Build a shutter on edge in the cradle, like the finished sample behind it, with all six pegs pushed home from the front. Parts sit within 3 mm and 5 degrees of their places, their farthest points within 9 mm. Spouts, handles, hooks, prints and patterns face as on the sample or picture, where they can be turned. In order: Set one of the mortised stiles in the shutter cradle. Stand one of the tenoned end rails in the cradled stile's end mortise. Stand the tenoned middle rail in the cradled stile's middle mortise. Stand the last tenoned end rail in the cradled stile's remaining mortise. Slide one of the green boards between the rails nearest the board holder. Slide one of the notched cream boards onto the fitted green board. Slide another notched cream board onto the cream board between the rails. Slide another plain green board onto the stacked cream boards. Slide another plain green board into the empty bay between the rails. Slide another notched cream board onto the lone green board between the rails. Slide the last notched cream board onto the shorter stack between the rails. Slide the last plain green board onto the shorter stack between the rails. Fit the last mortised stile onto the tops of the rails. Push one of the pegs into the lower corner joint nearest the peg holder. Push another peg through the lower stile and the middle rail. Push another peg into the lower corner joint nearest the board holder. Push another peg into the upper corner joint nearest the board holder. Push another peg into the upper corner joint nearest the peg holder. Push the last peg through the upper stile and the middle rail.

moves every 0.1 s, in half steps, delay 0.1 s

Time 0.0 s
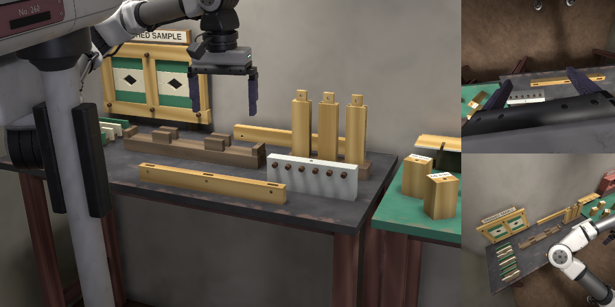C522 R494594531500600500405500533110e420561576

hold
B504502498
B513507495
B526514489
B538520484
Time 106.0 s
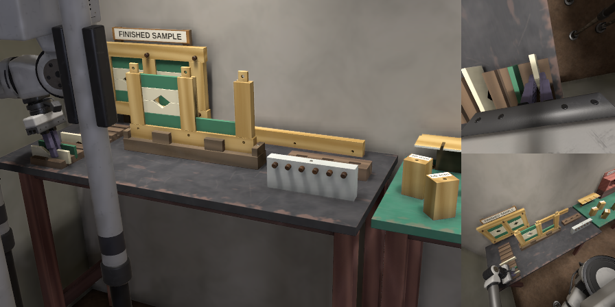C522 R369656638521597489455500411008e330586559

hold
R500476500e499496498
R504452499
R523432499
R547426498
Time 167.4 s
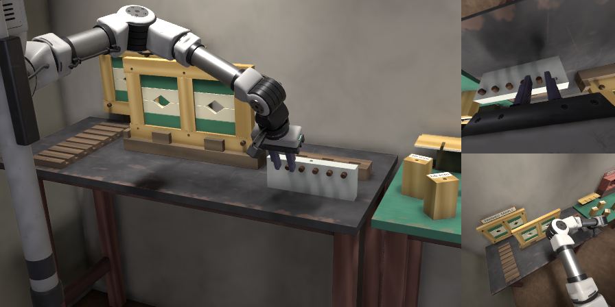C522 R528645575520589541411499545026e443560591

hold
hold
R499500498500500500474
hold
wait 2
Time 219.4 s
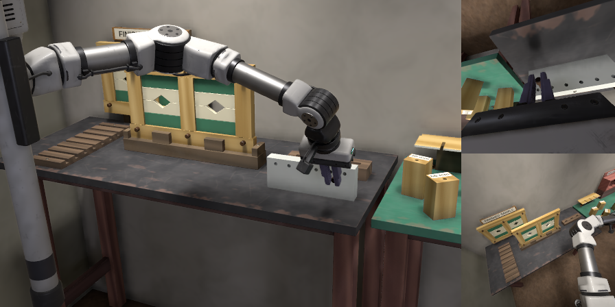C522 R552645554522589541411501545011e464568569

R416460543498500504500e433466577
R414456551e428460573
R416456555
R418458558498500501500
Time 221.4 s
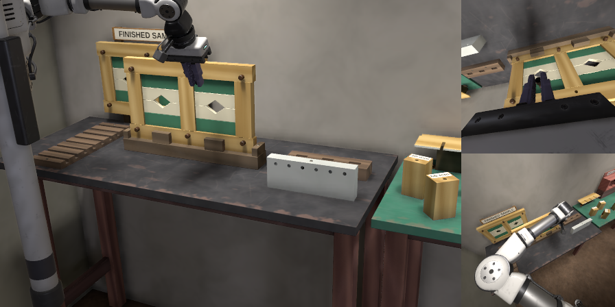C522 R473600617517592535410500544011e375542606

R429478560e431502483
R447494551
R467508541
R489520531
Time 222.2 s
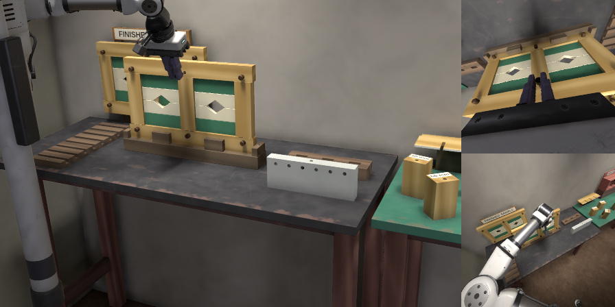C522 R460600633516592535410499544011e361545603

hold
hold
R503500505497500499500
R505498508
R508498512498500501500
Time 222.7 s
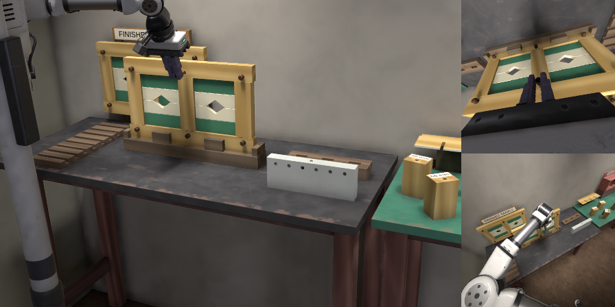C522 R460600633517593534410500544011e361545604

R505498511498500501500
R506498513497500502500
R505498516497500502500
R508500519
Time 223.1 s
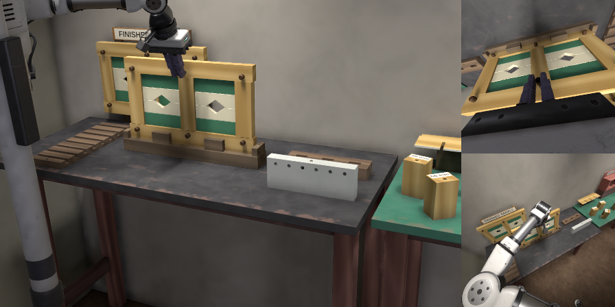C522 R462600636515594532410500544011e363546604

R508500519
R510502522503498498500
R509502525
R508502523
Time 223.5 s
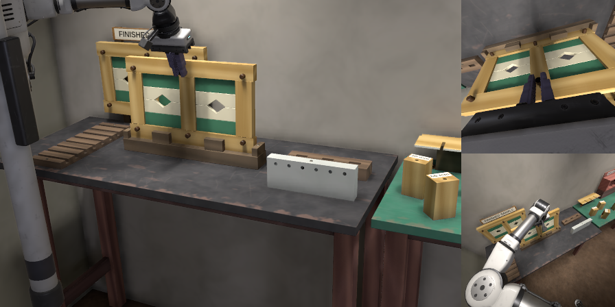C522 R463600638514594531410499544011e365546605

hold
hold
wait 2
R509500521
R510500527
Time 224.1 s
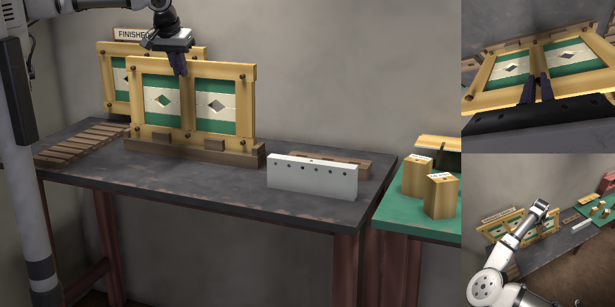C522 R463600639514594531410499544011e366546605

R511500528
R511500528507500496500
R509500525
hold
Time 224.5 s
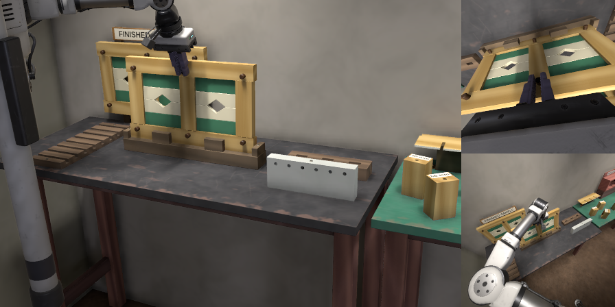C522 R464600641514594530410499544011e367547606

hold
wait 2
R509500521
R509500525
hold
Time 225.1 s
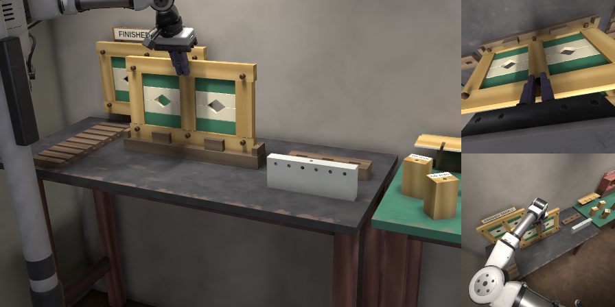C522 R464600642515594531410500544011e367547606

hold
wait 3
R503500512
R499500503
R496500493
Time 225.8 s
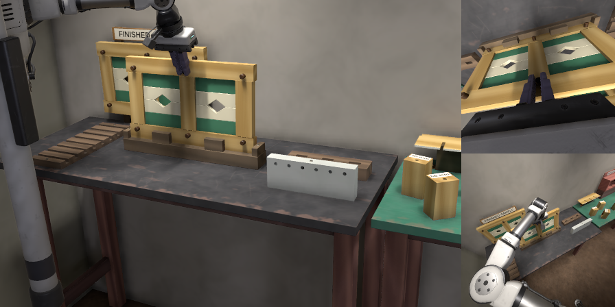C522 R464600642515594531410500544011e367547606

R493500485
R491498479
R491498479
R493498485500500500500
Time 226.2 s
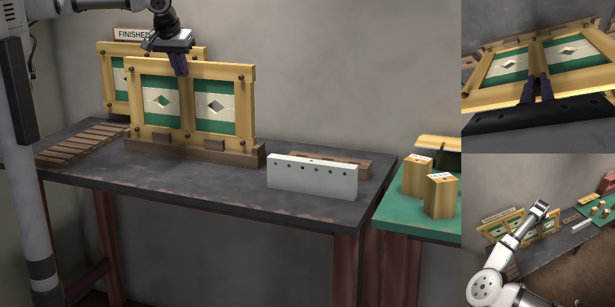C522 R463600639516593533410500544011e365546605

R498498494
R502498503
R505498508
R504498507
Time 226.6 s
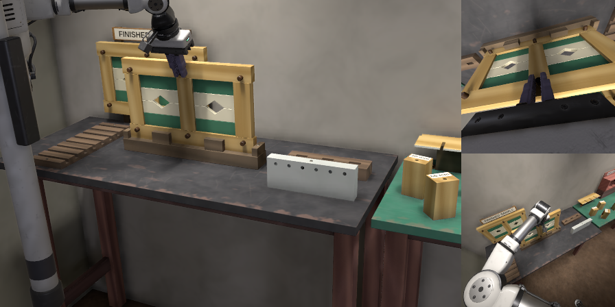C522 R463600638516593534410500544011e364546605

R502498503
hold
hold
R500498500502500499515
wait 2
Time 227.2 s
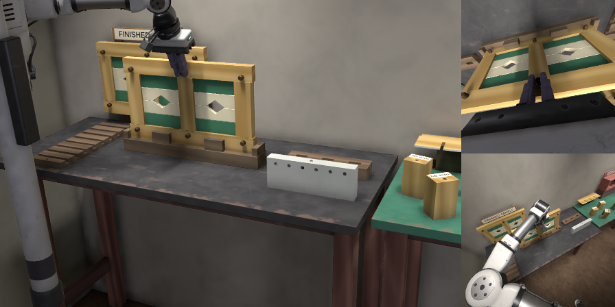C522 R463600639516593533410500544011e365546605

hold
hold
hold
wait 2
R494494487498500501524
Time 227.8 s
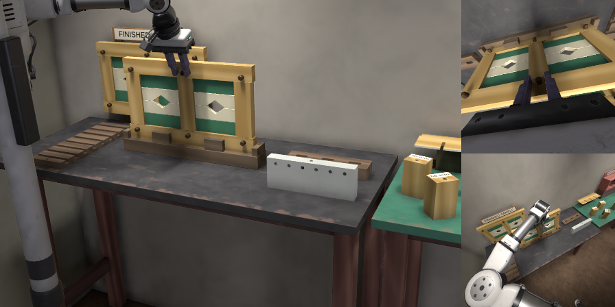C522 R463600639516593534410500544026e365546605

R488488474498496501500
R487486473497486499500
R489486479493474497500
R490486485491468497500
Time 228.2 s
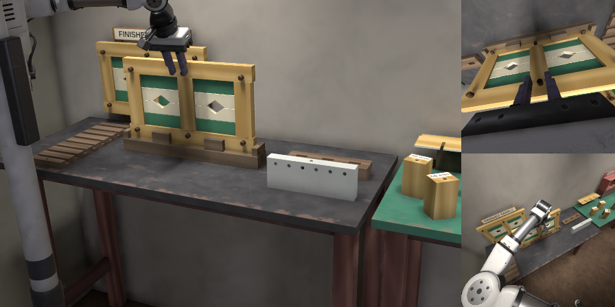C522 R461598635515593533408500540026e363544604

R491482487491466497500
R495478492492464498500
R500474500492462498500
R503478508491464497500
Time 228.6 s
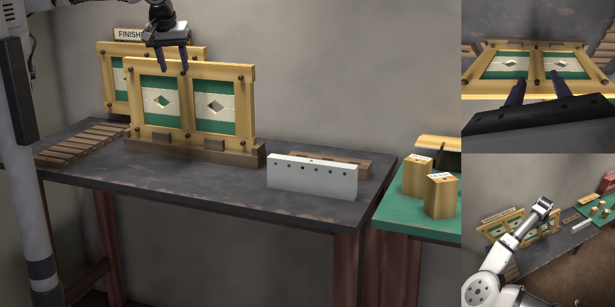C522 R459594633509595530401504517050e365541603

R506480513491464497500
R505482516491464497500
R508484516491464497500
R508488519491464497500
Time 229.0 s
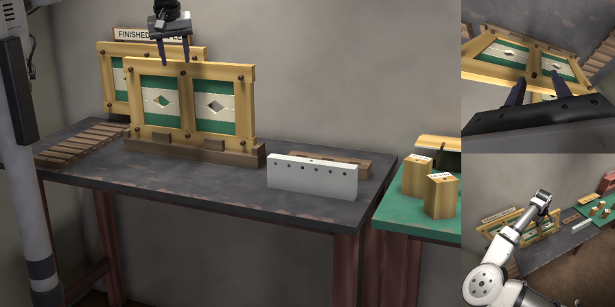C522 R460590635504597526401507490050e369538604

R509488521491464497500
R509486518491464497500
R508484516492464498500
R506482513492464498500
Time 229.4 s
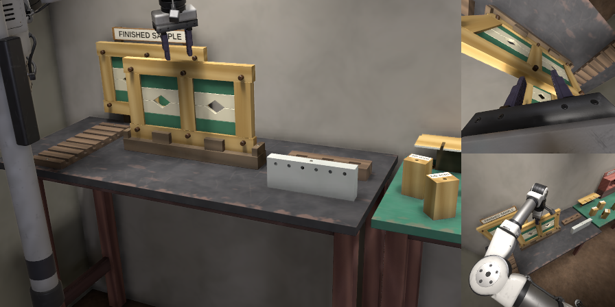C522 R462587639500598519407508464050e375537604

R505480511491464497500
R507478510491464497500
R508478512491464497500
R509484513491466497500
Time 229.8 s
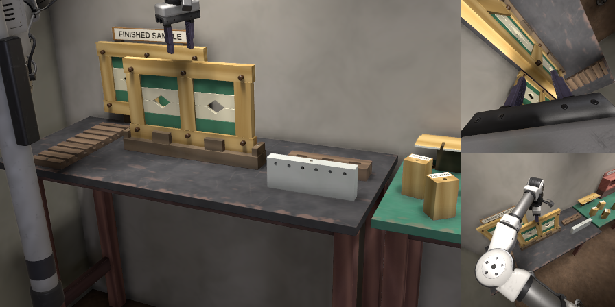C522 R463583641498599513420506440050e380536604

R508490516491464497500
R509504513493464497500
R507516510493464497500
R503522505492468498500
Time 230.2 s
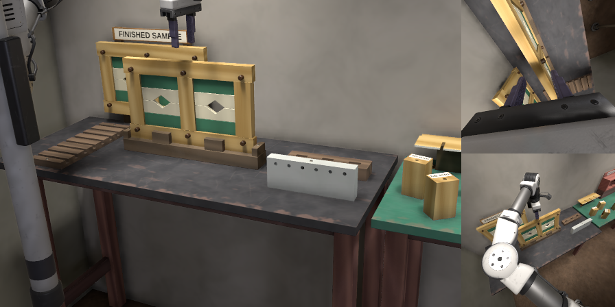C522 R465581644498600506438503422050e385536605

R502522503492472498500
R500524500496482498500
R500526500
R500518500
